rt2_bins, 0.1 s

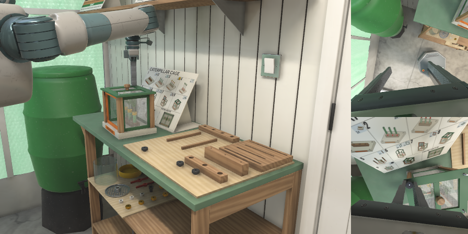R 730 -38 211, 0 0 -100, -74 -68 0, 24. L 397 420 338, 0 0 -100, 0 -100 0, 128. Base. Camera -484 -1012 456, 83 50 -26, 52 -86 0

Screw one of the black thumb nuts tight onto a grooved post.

0 128 128 128 128 128 86 255 128 128 128 128 128 128 0 128 128 128
